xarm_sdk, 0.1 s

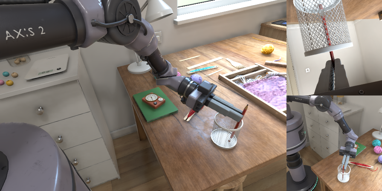R 504 -344 880, -25 -94 -22, 97 -26 0, 5. Camera 91 -284 1238, 68 43 -59, 45 -89 -12
arm.set_servo_cartesian([503.7, -344.3, 879.9, -179.2, 77.1, 75.8])
arm.set_gripper_position(41)

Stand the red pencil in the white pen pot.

arm.set_servo_cartesian([504.0, -344.8, 878.1, -179.1, 77.1, 75.9])
arm.set_gripper_position(188)
